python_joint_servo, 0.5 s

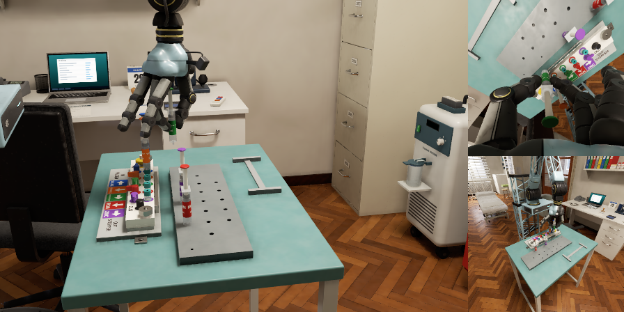R joints 10 18 -11 122 2 42 122, 542 -179 176, -4 -3 -100, -80 -60 5, 13, tips 0 -20 176, 30 107 169, 0 17 178, -30 115 165. Torso joints 523. Camera 395 -1228 466, 25 91 -34, 96 -27 -1
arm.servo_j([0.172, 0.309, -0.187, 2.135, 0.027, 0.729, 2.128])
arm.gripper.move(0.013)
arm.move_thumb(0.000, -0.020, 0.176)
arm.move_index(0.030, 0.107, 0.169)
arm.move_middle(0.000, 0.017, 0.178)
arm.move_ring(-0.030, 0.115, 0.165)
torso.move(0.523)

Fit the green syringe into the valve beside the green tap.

arm.servo_j([0.130, 0.309, -0.342, 2.255, 0.132, 0.647, 2.619])
arm.gripper.move(0.000)
arm.move_thumb(0.000, -0.017, 0.175)
arm.move_index(0.030, 0.108, 0.169)
arm.move_middle(0.000, 0.011, 0.176)
arm.move_ring(-0.030, 0.116, 0.165)
